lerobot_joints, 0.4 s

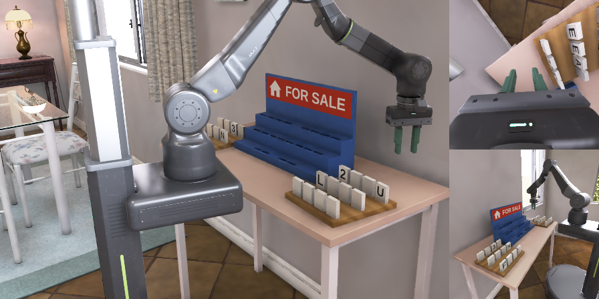R joints 8 53 68 0 59 97, 643 -150 937, 0 0 -100, -96 27 0, 34. Torso joints 512. Base. Camera -203 -1191 1391, 28 90 -33, 95 -31 -5
{"j1.pos": 8.1, "j2.pos": 53.2, "j3.pos": 67.7, "j4.pos": -0.1, "j5.pos": 59.2, "j6.pos": 97.3, "grip.pos": 31, "t1.pos": 511.5, "forward.pos": 0.0, "left.pos": 0.0, "turn_left.pos": 0.0}

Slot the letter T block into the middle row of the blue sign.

{"j1.pos": 7.6, "j2.pos": 52.2, "j3.pos": 72.1, "j4.pos": -0.1, "j5.pos": 55.9, "j6.pos": 93.3, "grip.pos": 31, "t1.pos": 511.5, "forward.pos": 0.0, "left.pos": -0.1, "turn_left.pos": 0.0}
